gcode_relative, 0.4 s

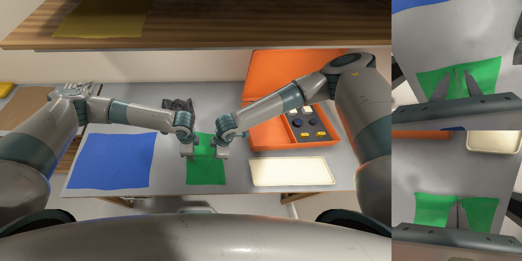R 426 -100 815, 0 3 -100, -100 5 0, 2. L 431 18 825, 0 -10 -100, 100 -5 0, 44. Base. Head 0 58. Camera 124 0 1536, 53 0 -85, 0 -100 0

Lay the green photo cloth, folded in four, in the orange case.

T1 G91 G1 X0.0 Y0.0 Z0.0 A0.0 B0.0 C0.0 S0.0
T2 G91 G1 X2.7 Y9.1 Z-1.1 A-2.9 B0.4 C-0.1 S43.9
